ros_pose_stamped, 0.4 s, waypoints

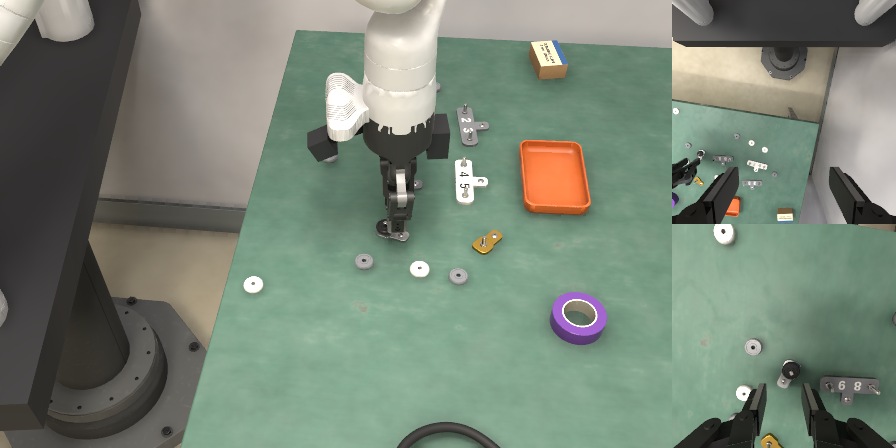R 612 -319 60, 0 0 -100, 0 100 0, 37. L 460 1 323, 0 0 -100, 0 100 0, 85. Camera 543 -953 730, 0 67 -74, 100 -3 -3
right_pose: {position: {x: 0.6124, y: -0.3187, z: 0.0603}, orientation: {x: 0.000, y: 1.000, z: -0.002, w: 0.002}}
right_gripper: {position: 0.0365}
left_pose: {position: {x: 0.4599, y: 0.0008, z: 0.3231}, orientation: {x: -0.001, y: 1.000, z: -0.001, w: 0.001}}
left_gripper: {position: 0.0854}

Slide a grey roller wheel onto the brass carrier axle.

right_pose: {position: {x: 0.6788, y: -0.3837, z: 0.0612}, orientation: {x: 0.001, y: 1.000, z: -0.002, w: 0.001}}
